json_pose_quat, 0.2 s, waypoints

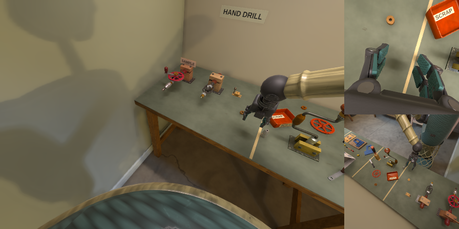R 698 -94 881, 33 -5 -94, -11 -99 1, 66. Base. Camera 121 37 1389, 60 32 -73, 47 -88 0
{"arm": {"position": [0.698, -0.094, 0.881], "rotation": [0.015, 0.984, -0.054, 0.171], "gripper": 0.066}, "base": [0.000, 0.000, 0.000]}

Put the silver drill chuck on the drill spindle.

{"arm": {"position": [0.701, -0.158, 0.881], "rotation": [0.005, 0.998, -0.054, 0.037]}, "base": [0.000, 0.000, 0.001]}
